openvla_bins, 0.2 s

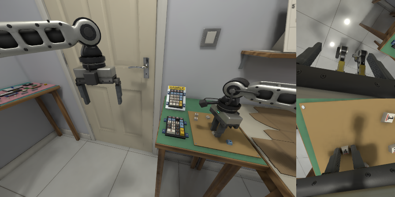R 299 146 437, 0 88 48, 5 -48 88, 26. L -165 8 365, 0 88 48, 100 0 0, 110. Base. Camera 355, 0 -88 -48

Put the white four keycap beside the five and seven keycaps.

128 128 128 128 128 128 0 128 128 128 128 128 128 255 128 128 128
